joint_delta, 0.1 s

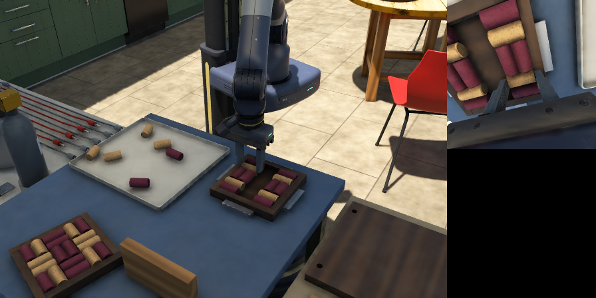R joints 50 47 90 1 43 24, 354 -346 38, 1 1 -100, -96 -27 -1, 47. Torso joints 540. Base. Camera 1019 -954 692, -65 51 -56, 63 77 -3

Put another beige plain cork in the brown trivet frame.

R500501499500501500515 B500500500
